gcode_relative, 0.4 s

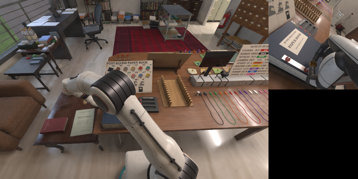R 489 324 113, 1 -2 -100, -4 -100 2, 8, tips 25 45 154, 25 85 155, 9 64 89, -14 61 79, -31 60 72. Base. Camera 21 153 802, 68 -5 -73, -8 -100 0

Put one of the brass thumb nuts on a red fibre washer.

G91 G1 X0.1 Y6.1 Z-7.1 A-0.1 B0.1 C-0.2 S0.0
